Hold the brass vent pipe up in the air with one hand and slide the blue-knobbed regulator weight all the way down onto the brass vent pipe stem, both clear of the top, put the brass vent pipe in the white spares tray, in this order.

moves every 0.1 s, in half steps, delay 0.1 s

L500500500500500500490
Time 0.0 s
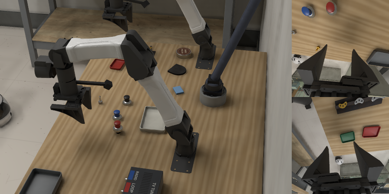C538 R475761704499600500478500402075 L443765558499600501479500402075

L491502516502500506500
L477504543504500516485
L460506570505500526500
L450506594506500534486
L447514599507500536500
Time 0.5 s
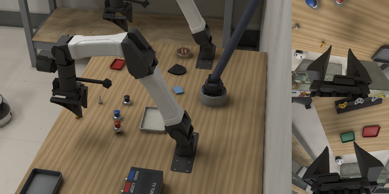C538 R475761704499600500478500402075 L435766572482598504479500402036

L449526598506500534494
L460538577505500526500
L474550550504500518500
L486544526
hold
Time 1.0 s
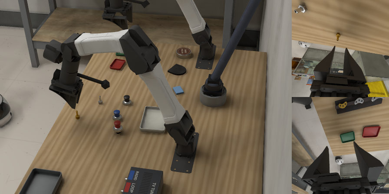C538 R475761704499600500478500402075 L428775586467594508478500402030

hold
hold
L496518506500498500496
L492534512
L491540510
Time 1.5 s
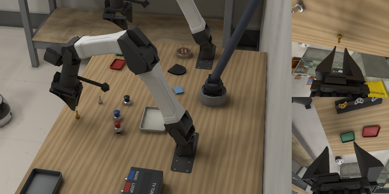C538 R475761704499600500478500402075 L427779587467594508479500402026

L496538506
L499534503
L500532500
L500520500
hold
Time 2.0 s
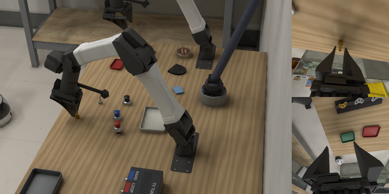C538 R475761704499600500478500402075 L427785588467594508479500402026

hold
hold
R494502485496506500500 L500504500498500501474
R489504466490510502495
R482504441482518503500
R479504422475524501497 L500496500
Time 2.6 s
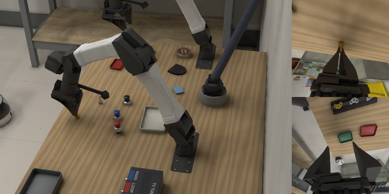C538 R473762696498600492471492405067 L427786588466594507478500402005

R478504412472528500500 L500470500
R478502408473528497497 L503438501502498499500
R479502405473528495500 L519408506507496502500
R482500406471526492496 L542396514513492501500
R483498410471526490500 L571410525522484500500
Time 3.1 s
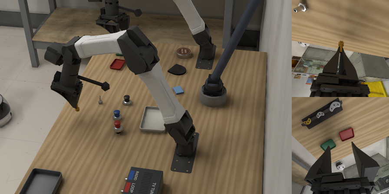C538 R468762675498595470450473418060 L432769589466593511482505402005

R486496411471526490497 L595430533529478502500
R489496412472526487500 L611450535533476503500
R493496413472524483497 L618458537536476504500
R494494415471524481500 L621462538537476503500
R497492418473522478497 L618464541537474503500
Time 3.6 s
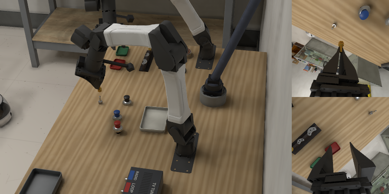C538 R466761655501586449431464437051 L458757598460587529500532405005

R500494419473522478500 L601470548533478503500
R503494422474522476496 L579474552527482503500
R504494424473520474500 L544482556518488502500
R504492426474518471497 L517490551
R505494428475518469500 L503496535504498500500
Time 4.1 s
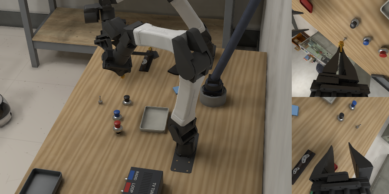C538 R467759638507574433417467455044 L471753609455581537510546412005

R506494430477516468497
R509494433477516466500 L498498505
R510494436478514463497
R512496442480512463500
R512498446480510465500
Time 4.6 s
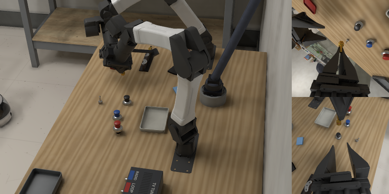C538 R469758622518556419405488471038 L471753611455581538510546412005

R511498455484508468500
R508498465488506474500
R507500478492502484500
R503500490495502493497
R501500497499500498497
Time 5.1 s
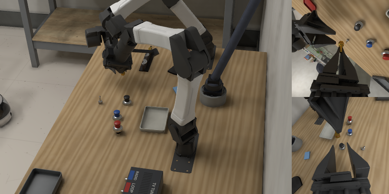C538 R471758616522547415403500474035 L471753611455581538510546412005

hold
hold
hold
L493504511
L491508521504498499500
L488508524
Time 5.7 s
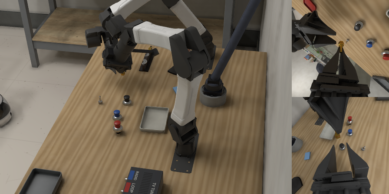C538 R471758616523547415403500474035 L471753612456581538510546412005

L490508525504500499500
L490508525504500499500
L491508522504500499500
L495504515
L496502508
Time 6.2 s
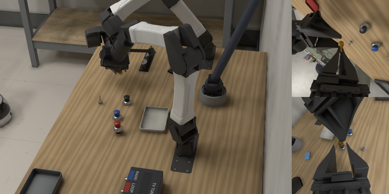C538 R471758616523547415403500474035 L469755617456581540511548413005

hold
hold
R500502500500500500465
hold
hold
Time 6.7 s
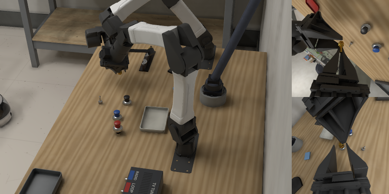C538 R471758616522547415403500475013 L469756617457581540511548413005

R501500502
hold
R502500499
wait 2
L497496503503498501525
hold
L496498501
hold
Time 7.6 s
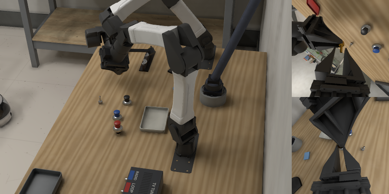C538 R471758616522547415403499474013 L469756617457581540512549414030

hold
hold
L500484494501500502509
L505462479
L508458454498502501505
L512478425491506499500
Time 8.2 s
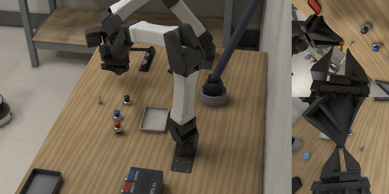C538 R471758616522547415403499474013 L469751615456580540511550414044

L510504413482512498500
L504526424474518499500
L493538441468522499500
L489542453465524498500
L486546458465524498503
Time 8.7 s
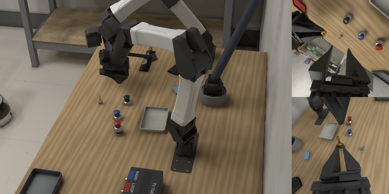C538 R471758616522547415403499474013 L469755598461587530501533406044

L485548461465524498500
L483556461466522500500
L483568461466522500500
L487574466472518500500
L492570478480512499500
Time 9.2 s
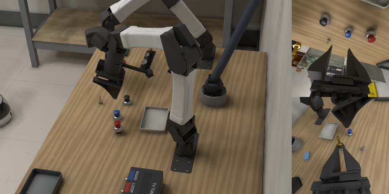C538 R471758616522547415403499474013 L466768589466593512483506402047

L495554487489506500500
L497530493
L499512496498502501500
hold
hold
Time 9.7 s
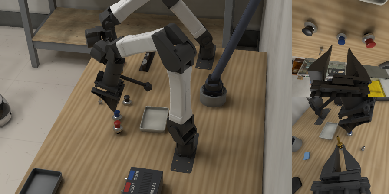C538 R471758616522547415403499474013 L465777587467594508479500402047

L499516498
L499530498500500500497
L501536497
L501532497
L501530497
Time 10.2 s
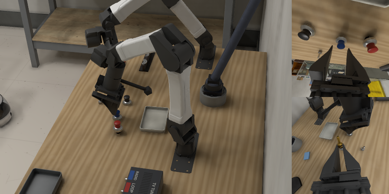C538 R471758616522547415403499474013 L466782587467594508479500402044

L502528499
L502518499
L499508498
hold
L500502500
L500502500500500500460
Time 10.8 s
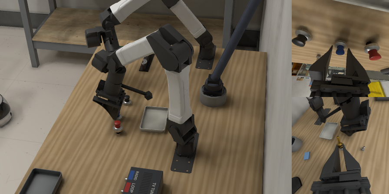C538 R471758616522547415403499474013 L466786587466594508479500402044

L500502500500500500460
L500502500500500500460
hold
L500500500
L500500500500500500460
L503506497497500499500
hold
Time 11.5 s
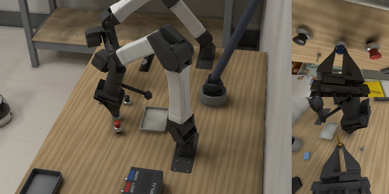C538 R471758616522547415403499474013 L465786587466594508479501402022

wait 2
L501500497
L501474497
L502440499499500498500
L505408507506494500500
L509392514515488501500
L513396519523480500500
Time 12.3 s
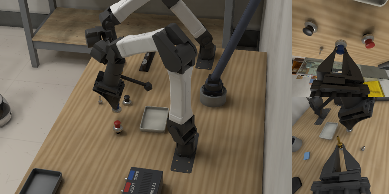C538 R471758616522547415403499474013 L466771588466594510482504402022

L517408528530476500500
L518424532532474501500
L518436532534474500500
L518444532534474500500
L520446535534472500500
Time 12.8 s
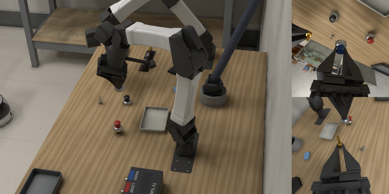C538 R471758616522547415403499474013 L470754594463589526502529404022

L516448543534472500500
L513452551532474501500
L503464561526480501500
L493480567518488502500
L487498562
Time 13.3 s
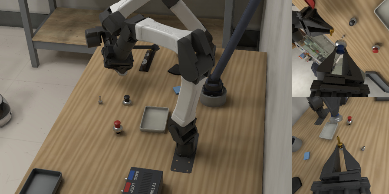C538 R471758616522547415403499474013 L472745606457582537518548414022

L487510552
L492508531
L496502517
hold
hold
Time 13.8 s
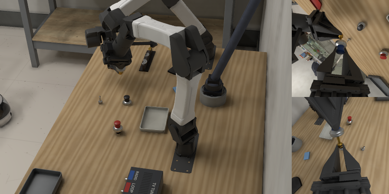C538 R471758616522547415403499474013 L471747612457582537518549415022

L496498506
L495500510
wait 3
L498498505
L498500507
L496504508
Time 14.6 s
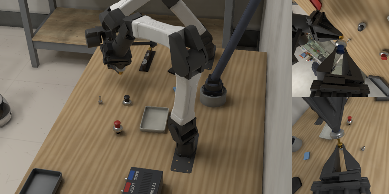C538 R471758616522547415403499474013 L471748613457582537518549415022

L495506510
L495508510
L495508510
hold
hold
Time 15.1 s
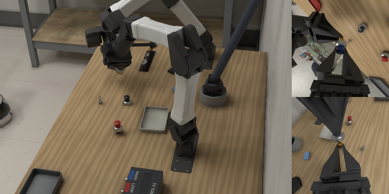C538 R471758616522547415403499474013 L471750614457582537518549415022

hold
L495504510
L494512513
L493514515
L493514515
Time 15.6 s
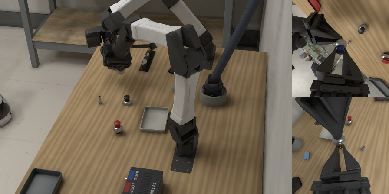C538 R471758616522547415403499474013 L471753616457582537519548414022

L494508513
L495502510
hold
hold
L496498508503500501526
hold
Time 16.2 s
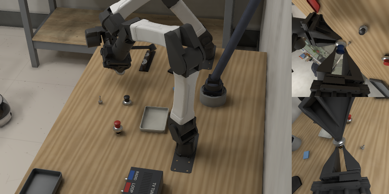C538 R470759616522549416403499475013 L471754616457582537518548414034

hold
hold
hold
hold
L500484500
L502460489
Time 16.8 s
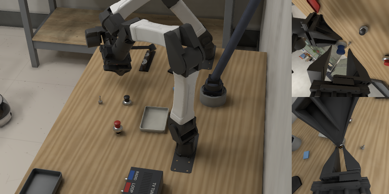C538 R470759616522549416403499475013 L470753616457582537518549415048

L494450466496502501500
L475458439488504502500
R510496488500496500500 L457478418479508506500
R525500469510492505500 L444496408474510505500
R540504453518486508500 L438506404472512506500
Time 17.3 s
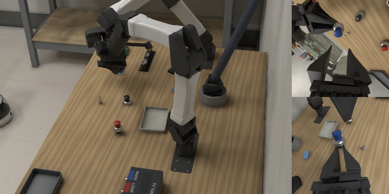C538 R473760613524554419404499471013 L462746600455585529512538408048

R550506441526482512500 L436510404471512507500
R553508437528480513500 L436510404471512507500
R555508435529478515500 L437510406471512507500
R556508432529478515500 L436510404471510507500
R554506433529478515500 L435510405470510505500
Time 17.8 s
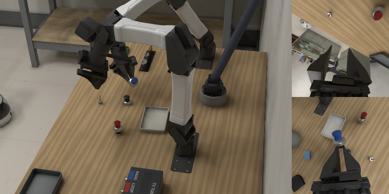C538 R485762598528574439411497455013 L447748578452587513502515401048

R553510435529480515500 L438510410472510504500
R553516437531480514500 L444510419474510505500
R552530440528480513500 L460508438482508504500
R548548446526482512500 L479504467490504502500
R538560458520486508500
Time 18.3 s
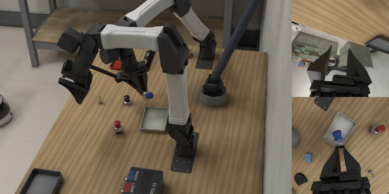C538 R497770585526589462419499441013 L437750564450587502496500400048

R524564474512492504500
R512550487505496502500
R504526494
R502508495
hold
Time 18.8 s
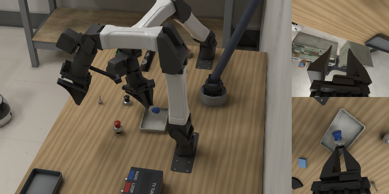C538 R499778583525591467421500439013 L437750564450587502496500400048

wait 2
R505508490
R508516482
R509520479
R509518479
R508516482
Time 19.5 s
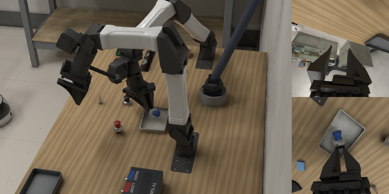C538 R500781580525591467421500439013 L437750564450587502496500400048

R509514484
R507510489
hold
R500500496
hold
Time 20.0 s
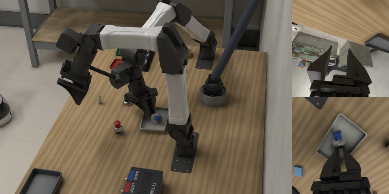C538 R501784578525591467421500439013 L437750564450587502496500400048

hold
hold
R501500497499500498510
R501500497499500498505
R501500497500500500505
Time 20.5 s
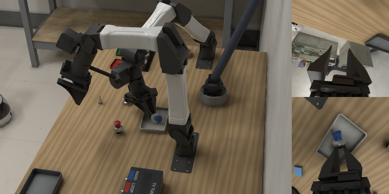C538 R501784578526591467421500439022 L437750564450587502496500400048

hold
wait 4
R498498501
R496488506
R492476512
R489452515
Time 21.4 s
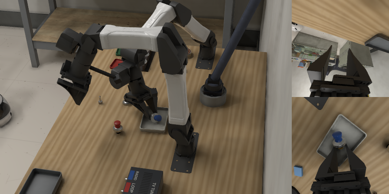C538 R501782578526591467421500439028 L437750564450587502496500400048

R485432518
R490418514
R495416510
R498428505
R500446504
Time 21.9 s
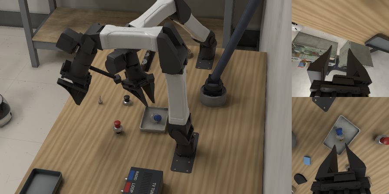C538 R498765581525591467421500439028 L437750564450587502496500400048

R501468502
hold
hold
R500500500
hold
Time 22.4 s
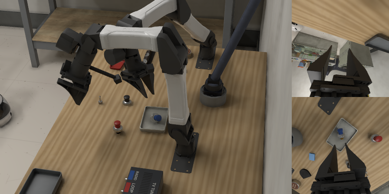C538 R498761582525591467421500439028 L437750564450587502496500400048

hold
hold
hold
hold
hold
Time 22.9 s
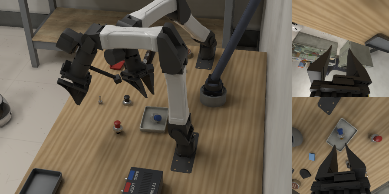C538 R498761582525591467421500439028 L437750564450587502496500400048

hold
hold
hold
hold
hold
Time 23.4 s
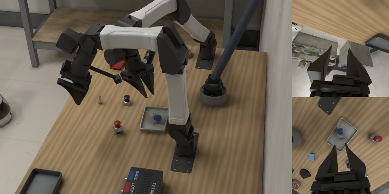C538 R498761582525591467421500439028 L437750564450587502496500400048

done
